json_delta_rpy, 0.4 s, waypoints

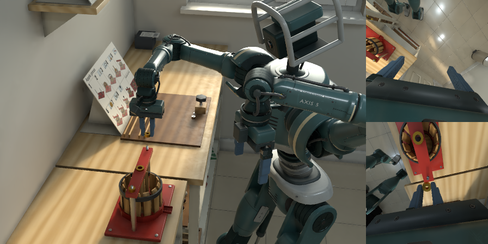R 425 -230 257, 0 0 -100, 87 -50 0, 21. L 334 319 479, 0 0 -100, 0 100 0, 110. Base. Camera 819 1122 1158, -31 -80 -52, -93 36 1

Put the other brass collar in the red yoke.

{"right": {"position": {"x": 2.2, "y": -1.4, "z": -3.8}, "grip": 0.00}, "left": {"position": {"x": 0.0, "y": 0.1, "z": -0.1}}, "base": {"forward": -0.1, "left": -0.1, "turn_left": 0.0}}
